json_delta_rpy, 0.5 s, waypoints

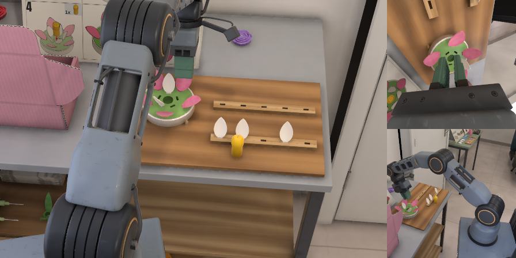R 519 -205 109, -39 10 -91, -88 24 40, 13. Camera -421 -69 1069, 63 -10 -77, -17 -99 0

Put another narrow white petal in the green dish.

{"arm": {"position": {"x": -92.7, "y": -62.6, "z": -14.9}, "rotation": {"roll": 0.7, "pitch": 3.0, "yaw": 0.1}, "grip": 0.19}}
